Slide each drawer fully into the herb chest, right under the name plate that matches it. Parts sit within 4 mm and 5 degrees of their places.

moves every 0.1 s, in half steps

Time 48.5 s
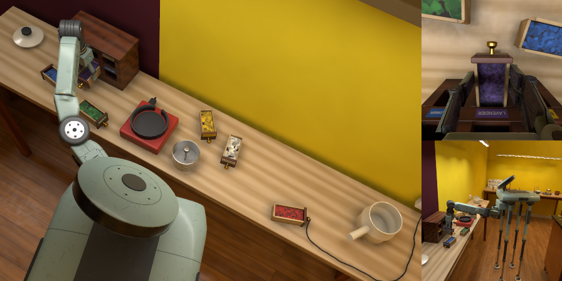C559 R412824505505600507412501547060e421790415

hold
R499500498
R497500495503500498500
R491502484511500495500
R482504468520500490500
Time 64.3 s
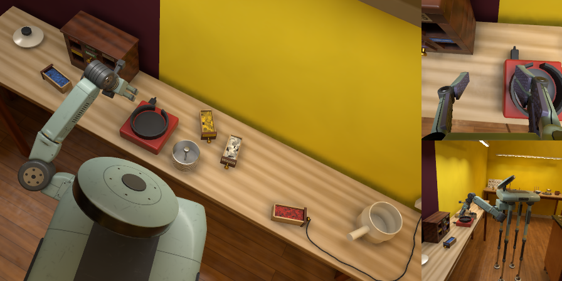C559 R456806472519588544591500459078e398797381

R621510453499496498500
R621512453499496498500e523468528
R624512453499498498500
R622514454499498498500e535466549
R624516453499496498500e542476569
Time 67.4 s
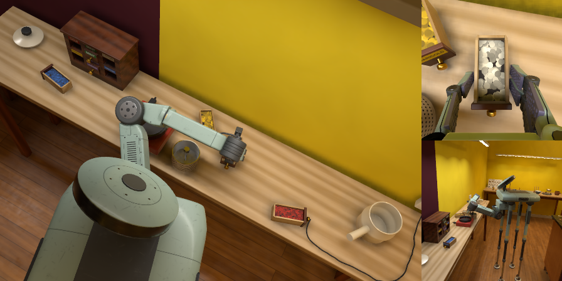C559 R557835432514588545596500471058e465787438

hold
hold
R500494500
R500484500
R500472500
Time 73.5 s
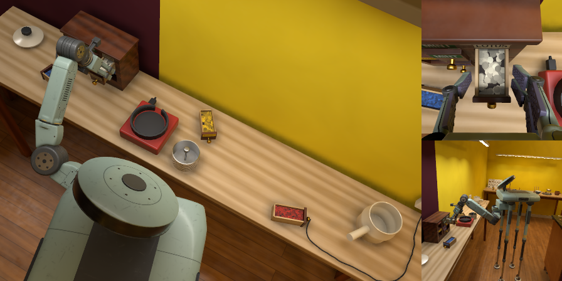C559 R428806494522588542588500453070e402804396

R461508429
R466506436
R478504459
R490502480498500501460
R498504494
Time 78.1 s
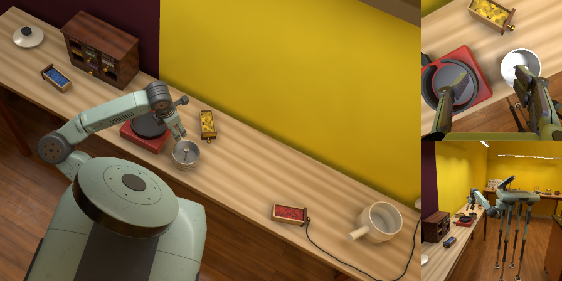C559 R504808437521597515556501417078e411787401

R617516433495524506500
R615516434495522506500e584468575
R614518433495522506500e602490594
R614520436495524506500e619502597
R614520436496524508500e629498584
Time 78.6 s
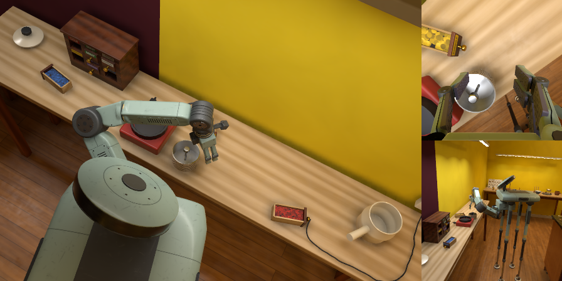C559 R534813419516598507538501407078e435781422

R614520433496522508500e644502577
R614520433496522508500e653506565
R614520436496522508500e657512550
R614520436497522507500e651502525
R614520436499520506500e655514514
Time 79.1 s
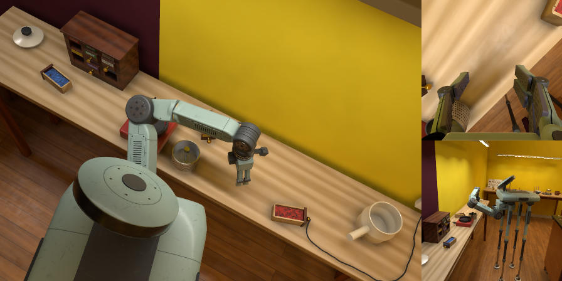C559 R563819402508600502518501402078e475781436

R612518437499520506500e653514501
R613518438497520507500e643506483
R612516440499518508500e633496466
R608514442500516507500e623498456
R602514447501516504500e613504451
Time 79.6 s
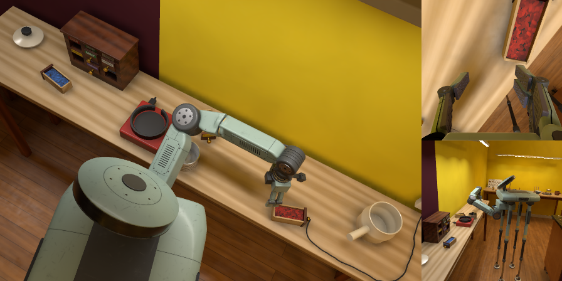C559 R592823385500600501502501400078e513782430

R597512450501516504500
R589512453501514504500
R578510461501512504500
R566508468500512503500
R552508477500510503500
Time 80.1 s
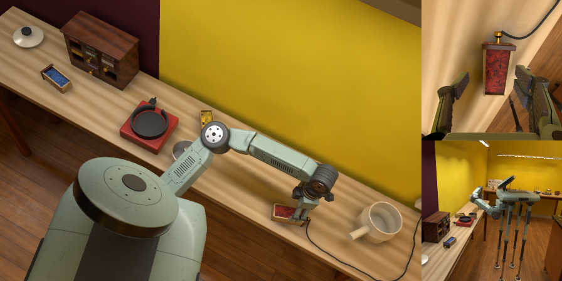C559 R612825374495600501490500401078e537784416

R535506487500508503500
R518504494501506502500
hold
hold
hold
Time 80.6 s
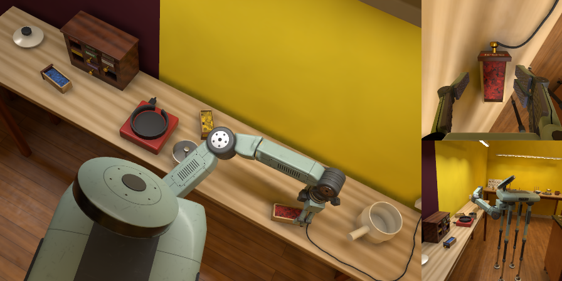C559 R616826373493600502486501401078e541785412

R498510497
R495520493498502501500
R494534495
R497542500500500500466
R500534500
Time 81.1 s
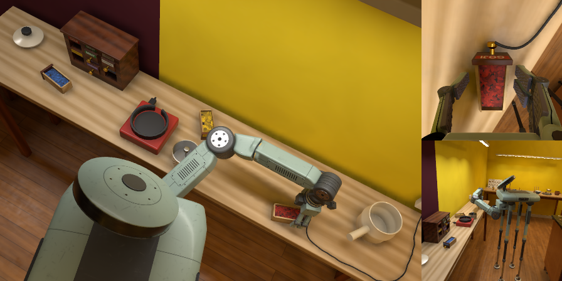C559 R615834372493600501486500401077e541788414

R502520499
hold
hold
R500500500
hold
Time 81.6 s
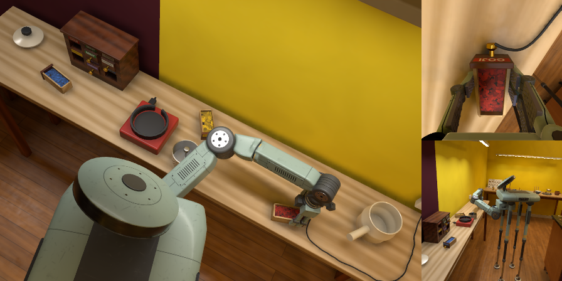C559 R615835372493600501486500401053e541789414

hold
R500494500
R500486500
R500472500
R497462500
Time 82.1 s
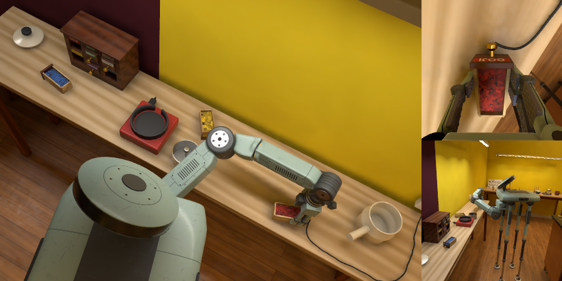C559 R615831372493600501486500401053e541788414

R488462504500506500500
R475474510500514500500
R461484518498522501500
R449490525500528503500
R434496532500534503500
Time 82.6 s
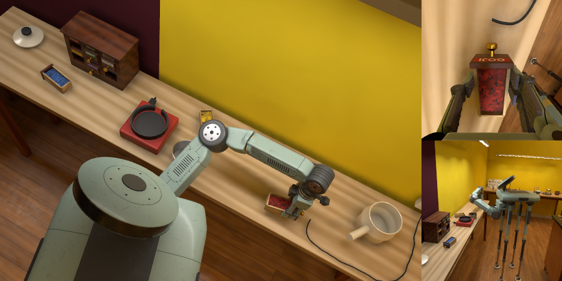C559 R606826376493600502468500405053e535785418

R421502537502536503500
R402508548502542503500
R390512556502546506500
R384512561502550506500
R381510563505554507500e386508550
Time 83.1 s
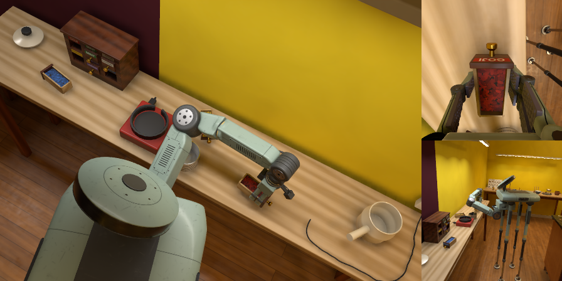C559 R579828390493599507433501426053e513788433

R380506566505556507500e379504540
R384498568506558508500e368490526
R387484569506558505500e362488513
R388468570506558505500e358488501
R394452571505558504500e357486487
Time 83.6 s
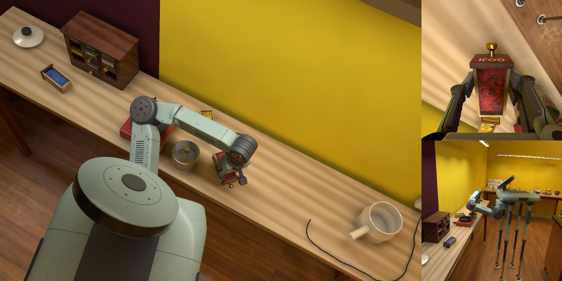C559 R549824407496599516405501470053e478787439

R399440572505556504500e353476467
R401428571502554503500e360478455
R401426568500550503500e371488450
R404442572497544502500e375492439
R403462577496540501500e382496432
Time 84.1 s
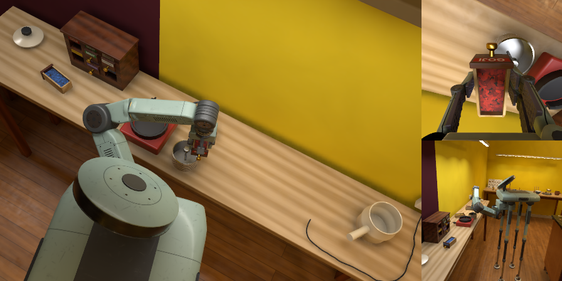C559 R523808426503599516401501515053e442784428

R412482573494536502500e406504442
R425494566492534503500e434512459
R438498557491530504500e456504465
R449494549492526506500e474496474
R461490538495520503500e485490479
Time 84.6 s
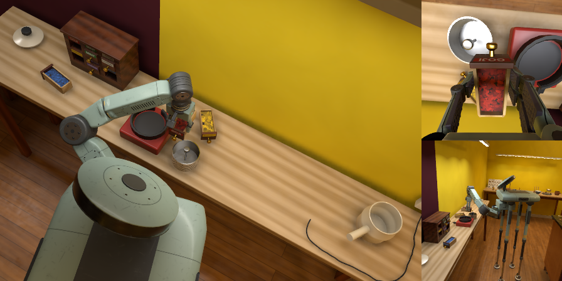C559 R505806442504600507409501542053e425786417

R474492529497516502500e492484481
R486496515e495486486
hold
hold
hold
B500501500
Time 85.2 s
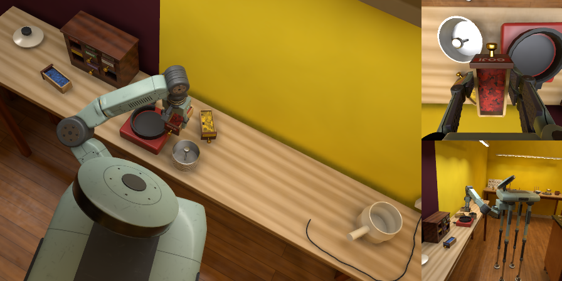C559 R503806444503600505411501546053e423783414

B500504500
B501508500
B502512500
B503516500
B503520500
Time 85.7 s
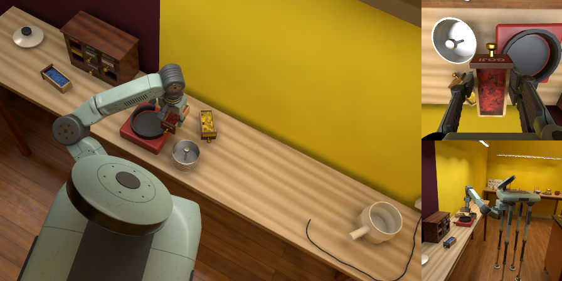C559 R498806446503600506411500546053e419783416

B504524500
B504527500
B505530500
B505533500
R500498500 B506536499
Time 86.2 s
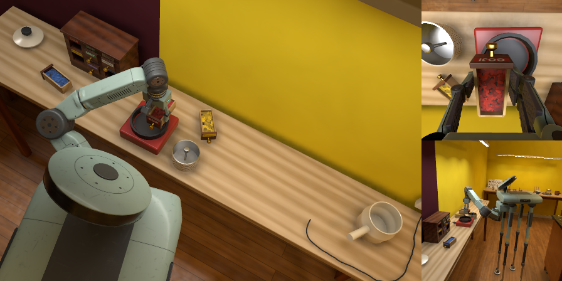C559 R484805451503600506411500546053e405783421

B506538499
B507541500
B507543500
B507544500
B507545500
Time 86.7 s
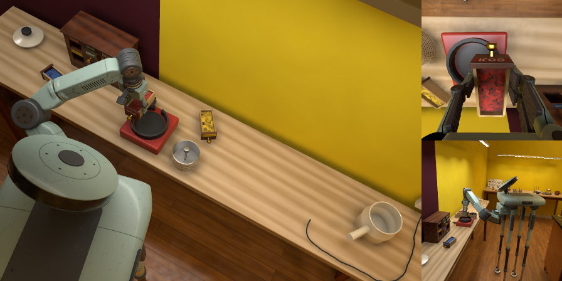C559 R464805458504600506411501546053e384783428

B507545500
B507546499
B507545499
B507545500
B508544500
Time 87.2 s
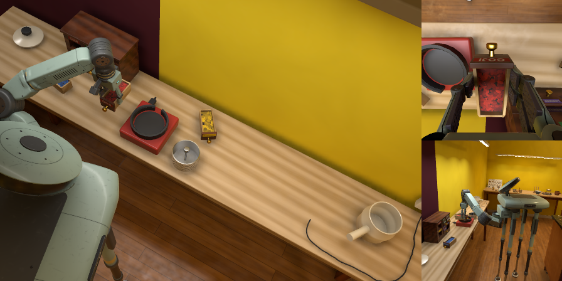C559 R441805466504600506412501547053e361783436

B507542500
B507541500
B506540500
B506537500
B505534500
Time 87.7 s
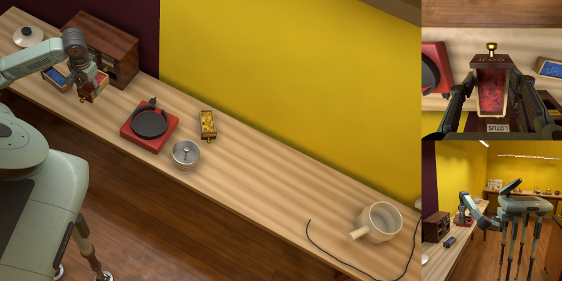C559 R420805474504600505411501547053e341783444

B505531500
B505528500
B504525500
B503522499
B503518499
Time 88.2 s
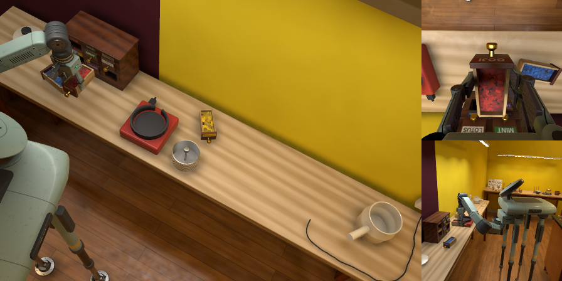C559 R406805479504600505412501547053e327783449

B503514500
B502510500
B501506500
hold
hold
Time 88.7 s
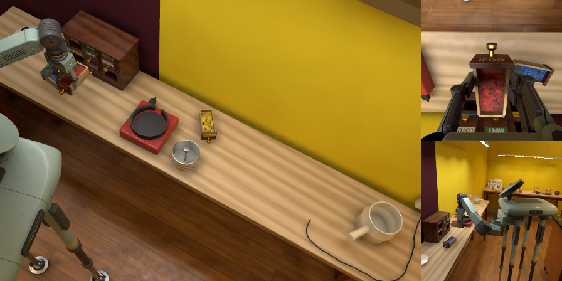C559 R402805480504600505412501547053e323783450

hold
hold
hold
R487498512502500499500
R474498526
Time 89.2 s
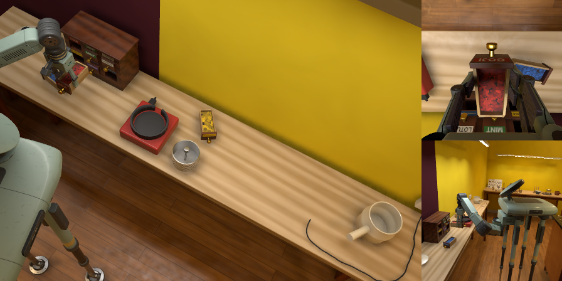C559 R401805482504600506412501547053e323784450

R463498537503500498500
R458498545
R459496552503500500500
R461496555e495492489
R468498555e498478484
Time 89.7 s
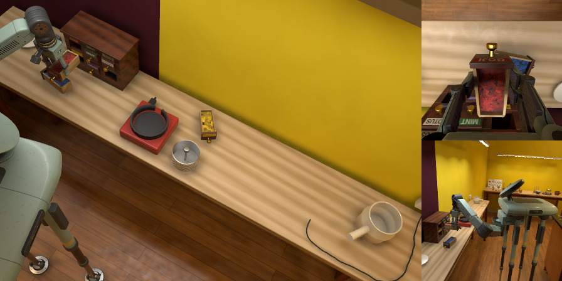C559 R390805495505600507412501547053e320787449

R476496552501500502500e505480494
R489498543500500503500e513490508
R498502528497500502500e515494511
R502502513e510498507
hold
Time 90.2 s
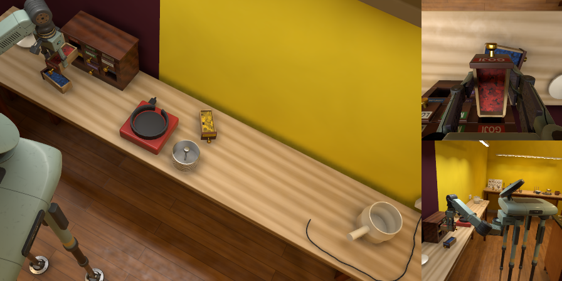C559 R388805503503600505412500547053e322784450

hold
hold
R502500503
R505500506502498499500
R508500511
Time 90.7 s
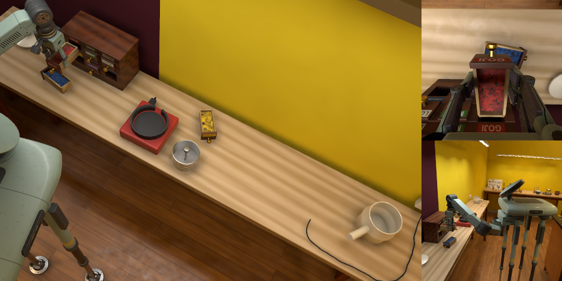C559 R389805504504600506411500546053e323784450

R510502517
R512504523
R513504525
R513502525
R513500525
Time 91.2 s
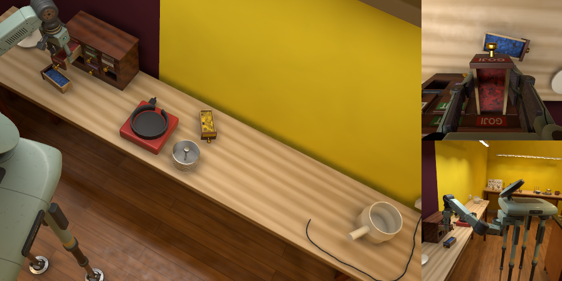C559 R392805510504600506411500546053e327784454

R513500525
R513500525
R513498525
R512498523
R508500519
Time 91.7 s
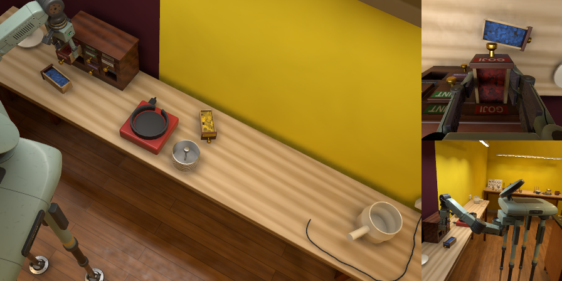C559 R396805516504600506411500546053e332784458

R507500513
hold
R501500502
hold
hold
R501500502500500500517
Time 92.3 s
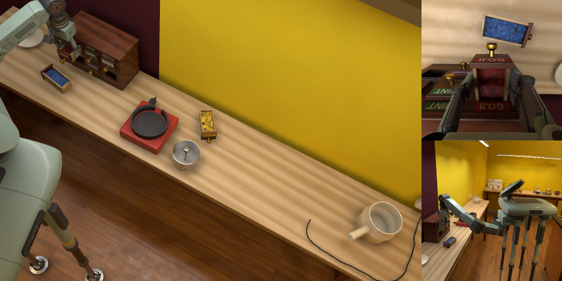C559 R396806518504600506411500546053e333784459

hold
R501498502
hold
R498500497503500500500
R495502489508500497500
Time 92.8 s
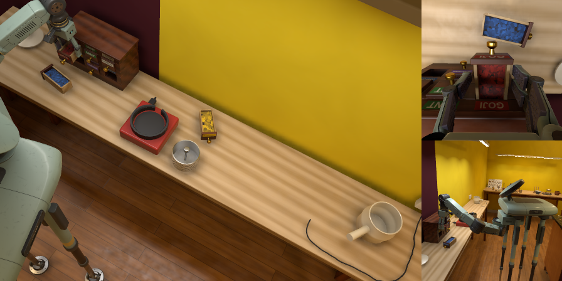C559 R396805518503600507411500546070e333784459

R488502477514500492500
R480502465522502486500
R477502458527502486500
R477502455528500484500
R478502456527500486500
